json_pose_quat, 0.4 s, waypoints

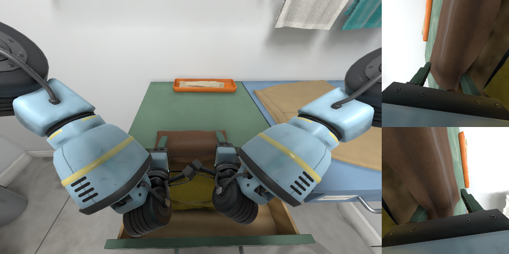R 518 -96 791, 95 -2 -32, 32 -2 95, 72. L 499 87 792, 95 2 -33, -33 -1 -95, 68. Base. Head 0 45. Camera 241 0 1157, 71 0 -71, 0 -100 0
{"right": {"position": [0.518, -0.096, 0.791], "rotation": [0.414, 0.585, 0.564, 0.411], "gripper": 0.072}, "left": {"position": [0.499, 0.087, 0.792], "rotation": [0.413, -0.583, 0.568, -0.408], "gripper": 0.068}, "base": [0.000, 0.000, 0.000], "head": [-0.002, 0.786]}

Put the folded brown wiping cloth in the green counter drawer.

{"right": {"position": [0.510, -0.096, 0.793], "gripper": 0.065}, "left": {"position": [0.495, 0.087, 0.800], "gripper": 0.059}, "head": [-0.003, 0.783]}
